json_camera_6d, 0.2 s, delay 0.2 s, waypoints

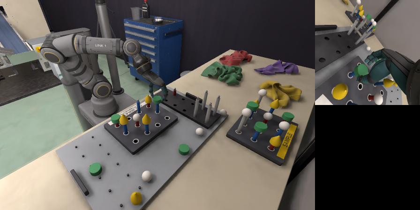R 1 -38 694, 1 79 61, 81 35 -46, 46, tips 13 10 105, 20 68 105, 5 68 105. Base. Camera 514, -1 -79 -61
{"arm": {"position": [0.001, -0.038, 0.694], "rotation": [0.580, -0.505, 0.639, 0.814, 0.350, -0.463], "gripper": 0.046, "thumb": [0.013, 0.010, 0.105], "index": [0.020, 0.068, 0.105], "middle": [0.005, 0.068, 0.105]}, "base": [0.000, 0.000, 0.000]}

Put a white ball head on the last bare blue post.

{"arm": {"position": [0.061, -0.022, 0.655], "rotation": [0.580, -0.505, 0.639, 0.815, 0.351, -0.462], "gripper": 0.046, "thumb": [0.013, 0.011, 0.105], "index": [0.020, 0.068, 0.105], "middle": [0.005, 0.068, 0.105]}, "base": [0.000, 0.000, 0.000]}
